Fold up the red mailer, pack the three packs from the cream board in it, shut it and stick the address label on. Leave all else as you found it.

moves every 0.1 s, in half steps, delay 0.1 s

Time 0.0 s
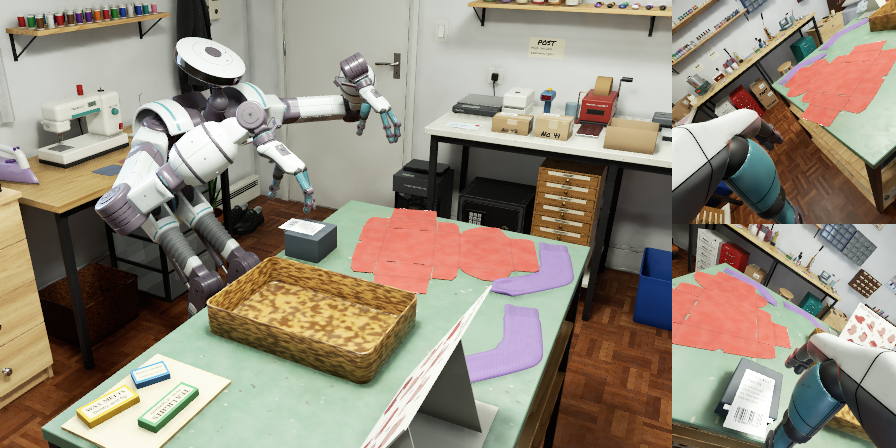C524 R469668675501600500579499439119t521486652i530630654m506630655e352674667 L537661809500600500421500562119t522514652i530370654m506370654e520664925

hold
R500496500 L500496500
R500488500e496484500 L500488500e500502493
R498476501e494470501 L498478501e501498490
R498464501e492458502 L498468501e501488490
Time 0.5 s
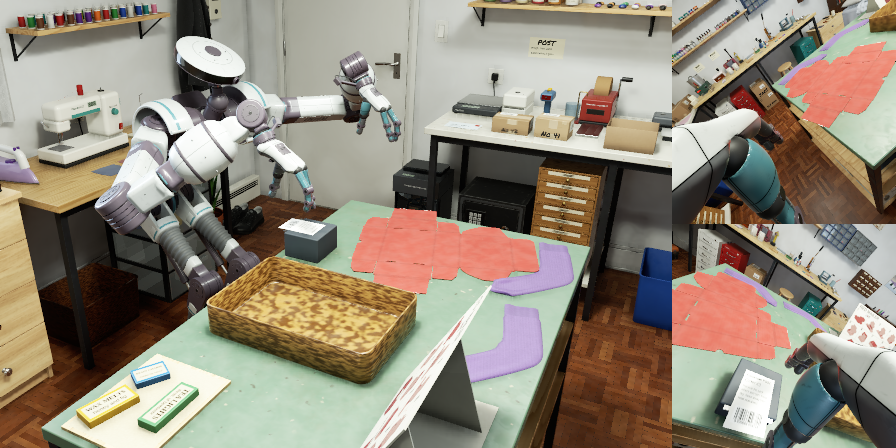C524 R469667675501600500579499439119t521486652i530630654m506630655e352673667 L537659809500600500421500562119t522514652i530370654m506370654e520664924

R498458501e493454504 L499458503e500478488
R500448500499500498500e495446503 L501448502e501472486
R500444500e498444504 L500444500e503470482
R500446500e498446504 L499446498499500498500e503468485
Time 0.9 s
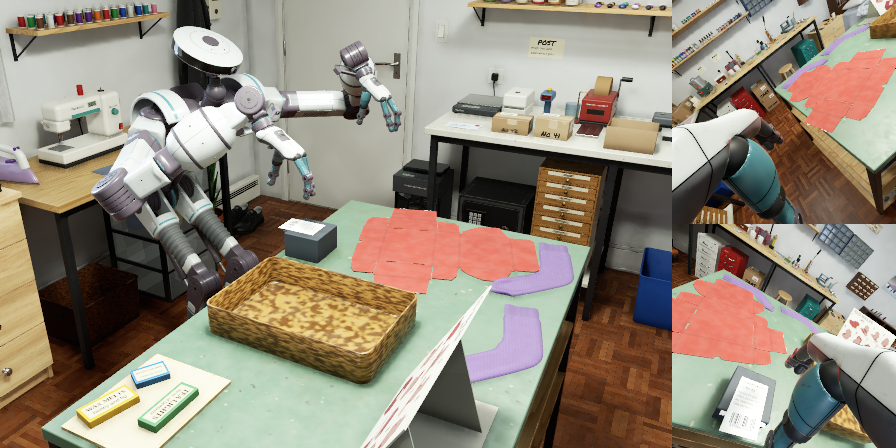C524 R469657675501600500579499439119t521486652i530630654m506630655e351663668 L537649809500600500421500562119t522514652i530370654m506370654e520659922

R500452500e498450504 L500452500e501466490
R500460500e498458504 L500460500e500470493
R500462500e498460504 L500464500e499470494
R500462500e496458505 L500462500e497468495
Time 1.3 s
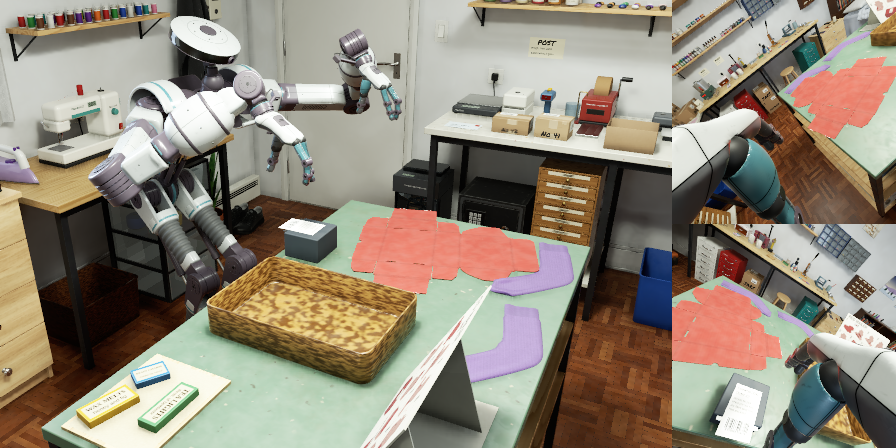C524 R469647675501600500579499439119t521486652i530630654m506630655e351652668 L537640809501600500421501562119t522514652i530370654m506370654e520653919

R500456500e496452505 L500454500e499462494
R500450500e498448504 L500452500e499460491
R500454500e498450504 L500454500e499462494
R500456500e496452505 L500456500e497462495
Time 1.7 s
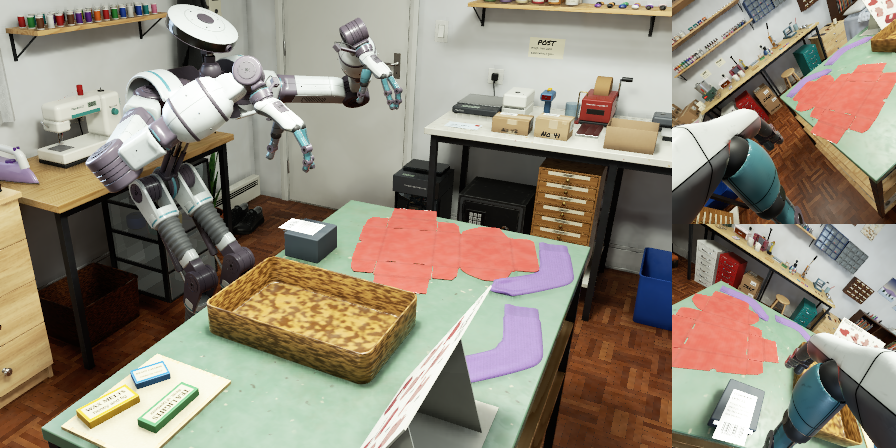C524 R469637675501600500579499439119t521486652i530630654m506630655e350642669 L537630809501600500421501562119t522514652i530370654m506370654e520645918

R500456500e495450503 L500454500e498460497
R500456500e496454505 L500456500e497464495
R500458500e496454505 L500458500e496464498
R500452500e494448506 L500454500e496460498
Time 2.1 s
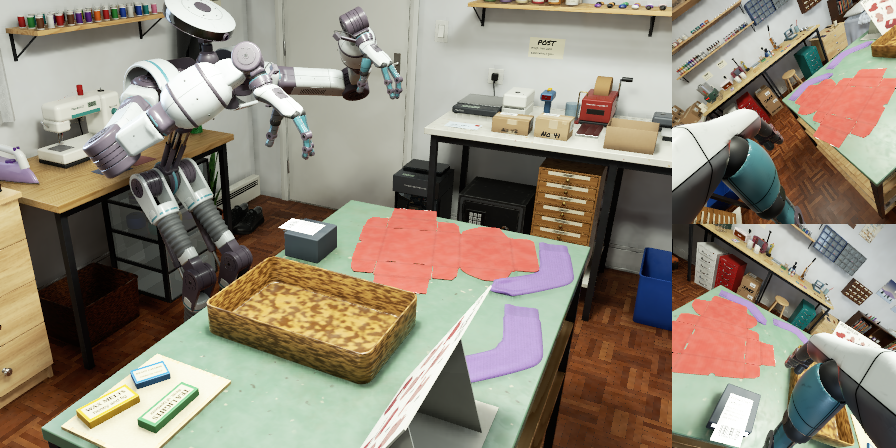C524 R469628675501600500579499439119t521486652i530630654m506630655e349632670 L537621809501600500421501562119t522514652i530370654m506370654e520638917

R500454500e492448507 L500456500e495460499
R498454501e492448507 L498454501e495458499
R500456500e492448507 L500456500e493458500
R500456500e491446508 L500458500e492460498
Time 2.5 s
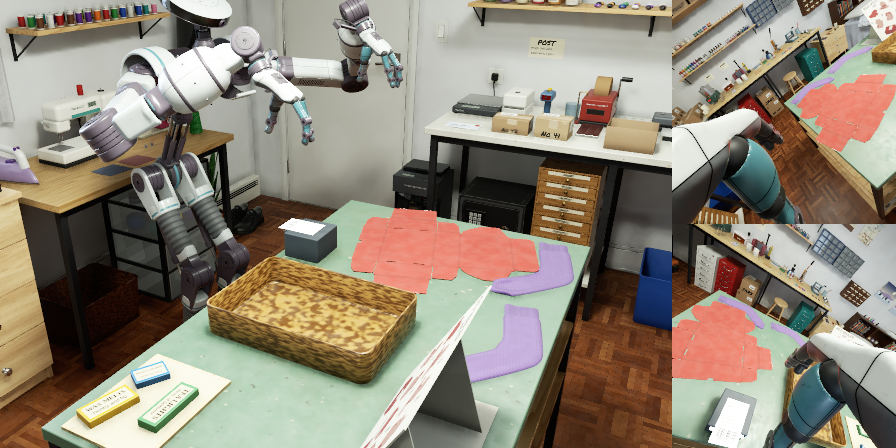C524 R469618675501600500579499439119t521486652i530630654m506630655e348621671 L537611809501600500421501562119t522514652i530370654m506370654e519629916

R500462500e489446509 L500462500e491462501
R500470500e489452509 L500468500e488464503
R502482499e489462509 L502482499e488472503
R502494499e492476507 L503492498501500502500e493488500
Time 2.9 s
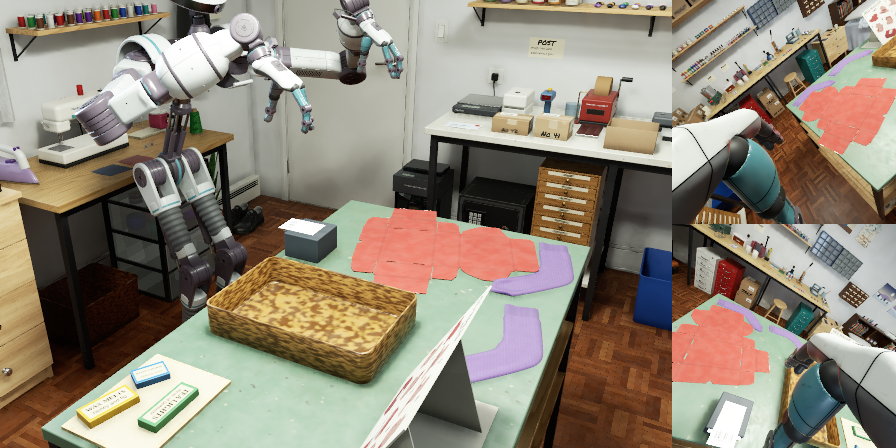C524 R469611675501600500579499439119t521486652i530630654m506630655e346610673 L537604809501600500421501562119t522514652i530370654m506370654e517621916

R502506499501500502500 L502504499e497502495
hold
R502496499
hold
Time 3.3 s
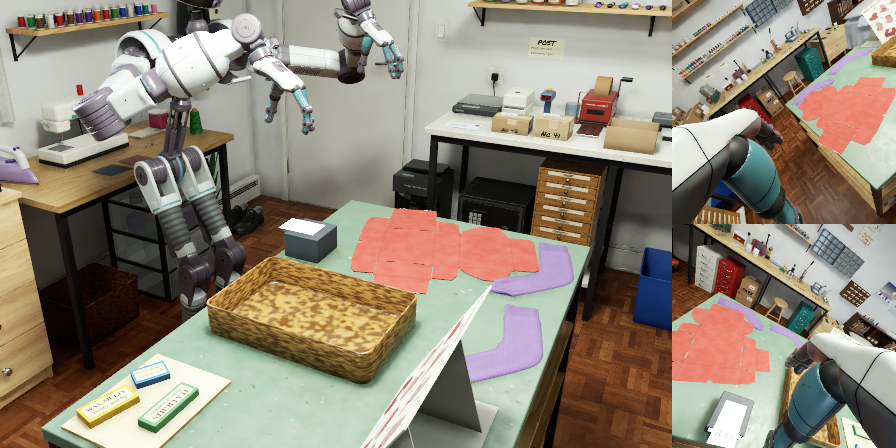C524 R469612675500600500579500439119t521486652i530630654m506630655e346608674 L537604809500600501421499562119t522514652i530370654m506370654e515620916

R498496501 L498496501
E498506
E491526
E480556
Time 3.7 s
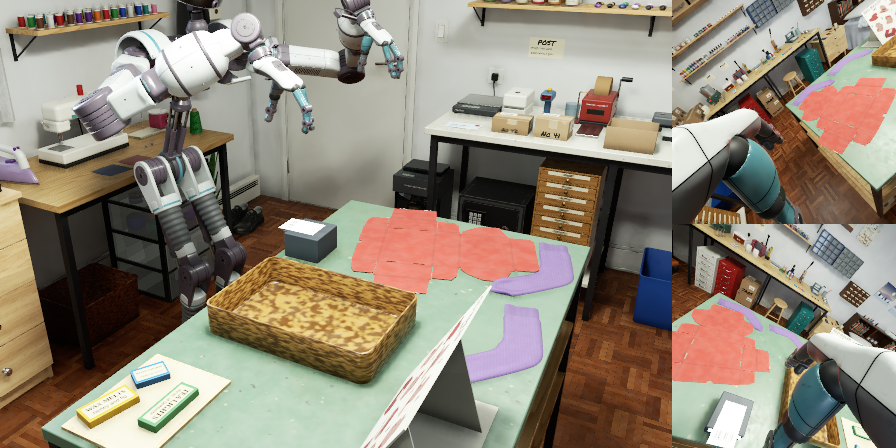C524 R469612675501600500579500439119t521486652i530630654m506630655e346607674 L537604809500600500421500562119t522514652i530370654m506370654e516620916

E472580
E469587
E476570
hold
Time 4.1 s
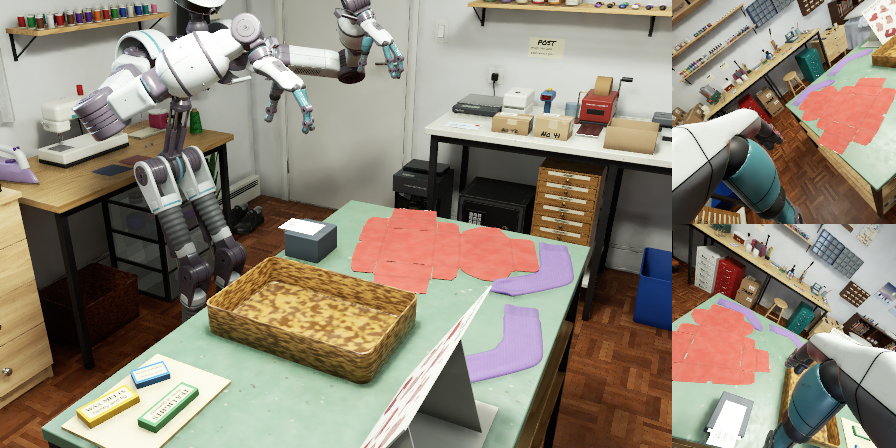C524 R469612675501600500579500439119t521486652i530630654m506630655e346607674 L537604809500600500421500562119t522514652i530370654m506370654e516620916

hold
hold
hold
hold
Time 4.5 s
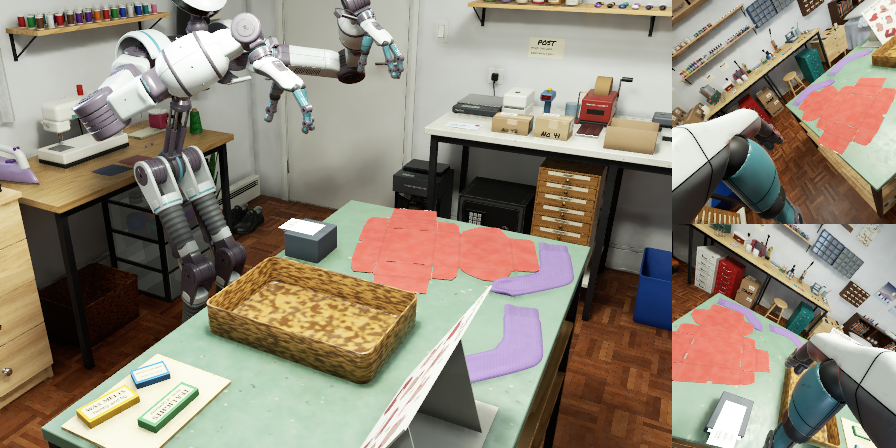C524 R469612675501600500579500439119t521486652i530630654m506630655e346607674 L537604809500600500421500562119t522514652i530370654m506370654e516620916

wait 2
B501499501
B504496503
B508492506
B513487509
B517483511
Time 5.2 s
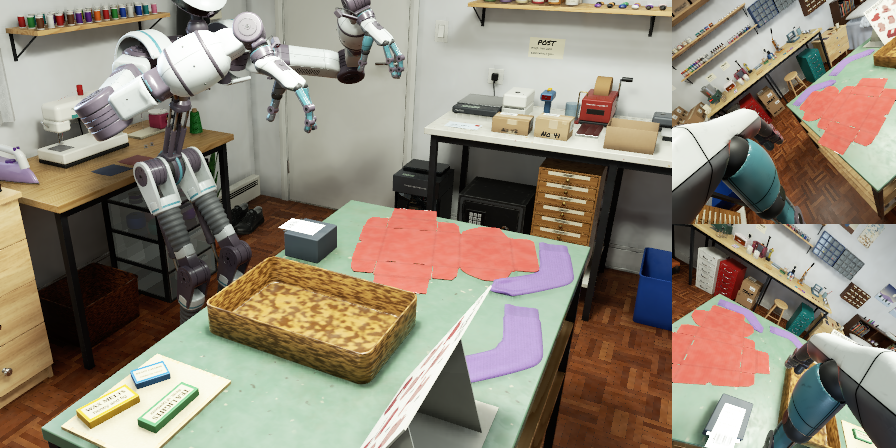C524 R471611674501600500580499440119t521486652i530630654m506630655e347607671 L538604809500600500421500561119t522514652i530370654m506370654e515620915

B521479514
B525475517
B528472520
B531469522
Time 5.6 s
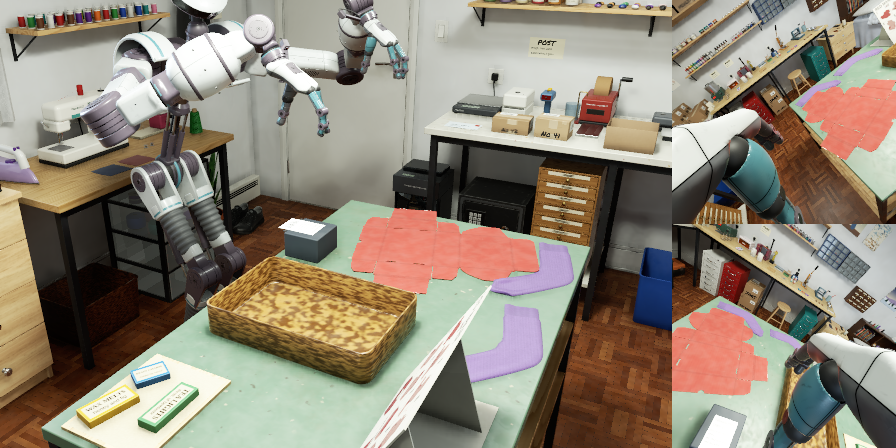C524 R480611665501600500582499443119t521486652i530630654m506630655e355607659 L541604803500600500418500557119t522514652i530370654m506370654e514620909

B533466523
B536464525
B538463526
B539462527
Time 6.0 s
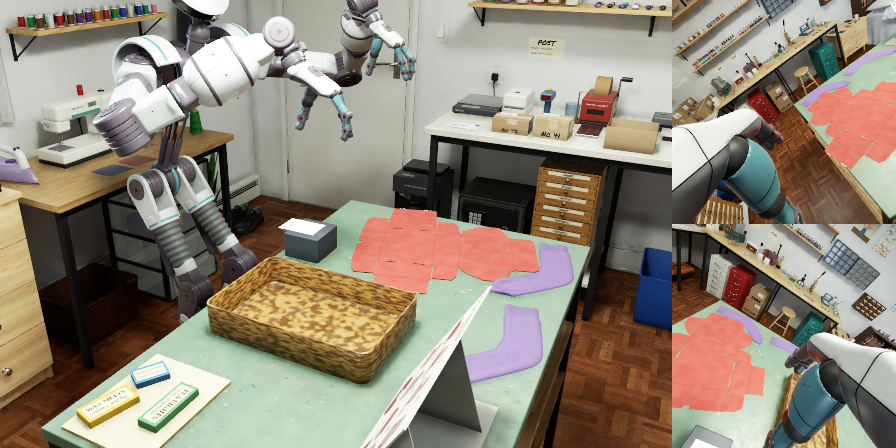C524 R495611654501600500586499449119t521486652i530630654m506630655e370607640 L546604795500600500414500552119t522514652i530370654m506370654e511620900

B539462527
B539462527
B539462526
B538463526
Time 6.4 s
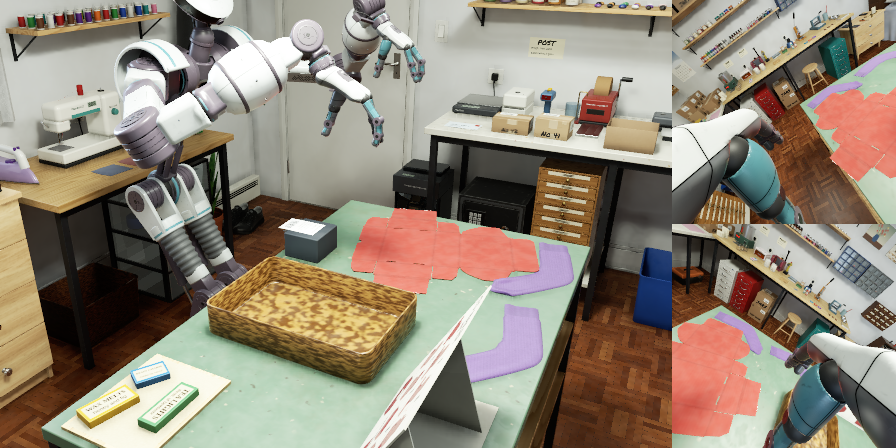C524 R513612642500600500590500456119t521486652i530630654m506630655e390607619 L552604787500600500411500545119t522514652i530370654m506370654e510620889

B536464525
B534466524
B531469522
B529472520
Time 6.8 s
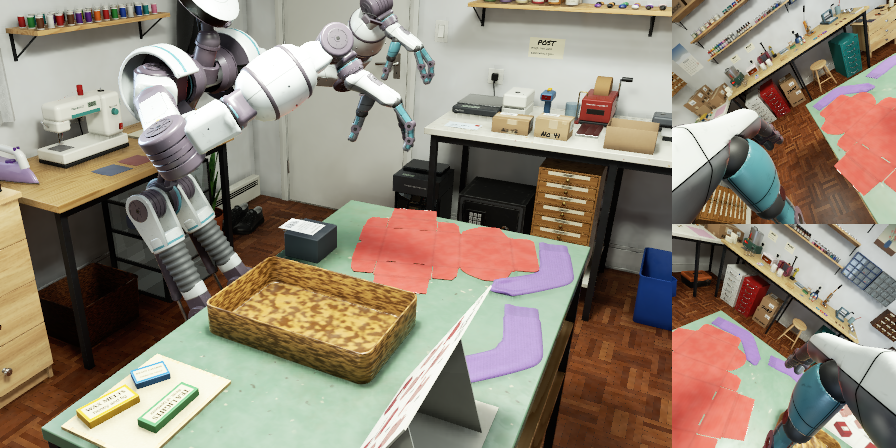C524 R530612632500600500593500462119t521486652i530630654m506630655e409607600 L559604780500600500408500538119t522514652i530370654m506370654e509620878

B525475517
B522478515
B517482512
B513486510
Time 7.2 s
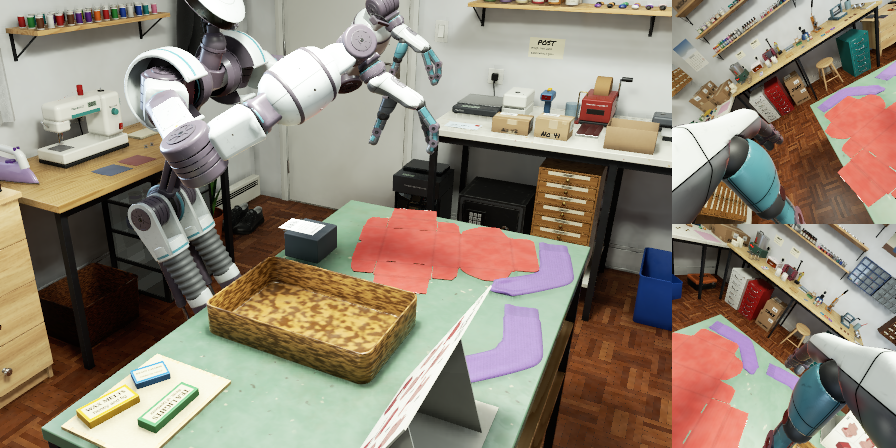C524 R542612627500600500594500467119t521486652i530630654m506630655e424607588 L564604776500600500406500534119t522514652i530370654m506370654e509620871

B509491507
B505495504
hold
hold
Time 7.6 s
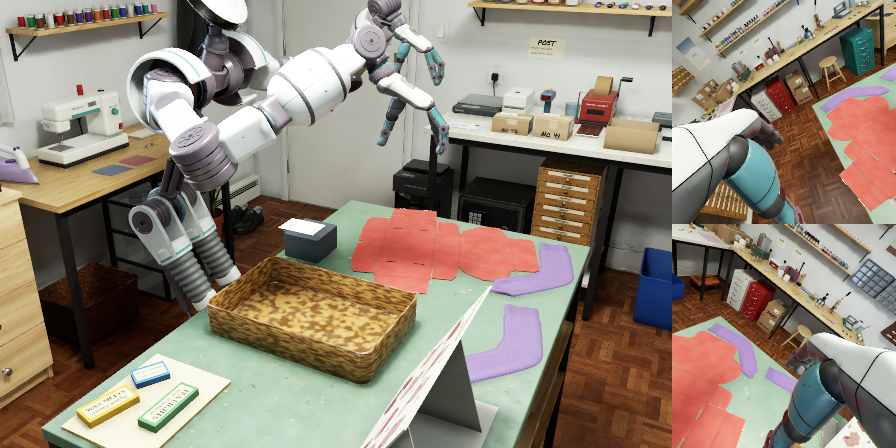C524 R546612625500600500595500469119t521486652i530630654m506630655e430607583 L565604774500600500405500532119t522514652i530370654m506370654e509620868

hold
hold
hold
hold
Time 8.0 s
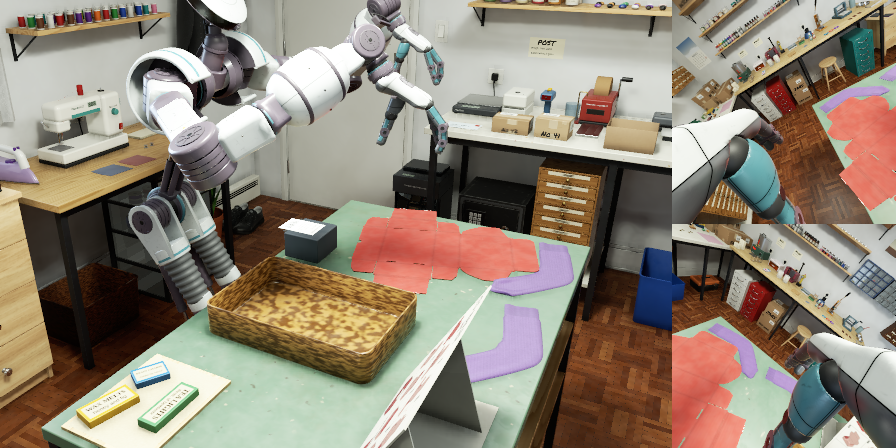C524 R546611626501600500595499469119t521486652i530630654m506630655e430607583 L565604775500600500405500532119t522514652i530370654m506370654e509620868

hold
hold
hold
Li499500500m500502500
